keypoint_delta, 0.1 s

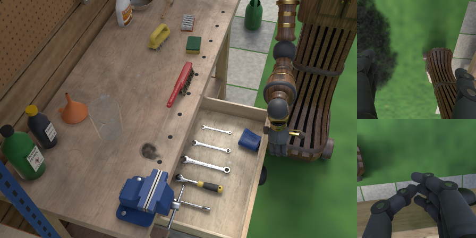R 344 1263 824, 17 98 -14, -33 -8 -94, 0, tips 0 -7 145, 23 1 146, 0 7 147, -23 1 146. L 860 896 853, 0 100 0, -95 0 32, 126, tips 0 76 145, 23 -74 147, 0 -74 147, -23 -74 147. Camera 1350, -4 78 62, 100 5 0

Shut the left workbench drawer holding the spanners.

R501507500498501500498501500t500502499i500501500m500495498r500501500 L500500500
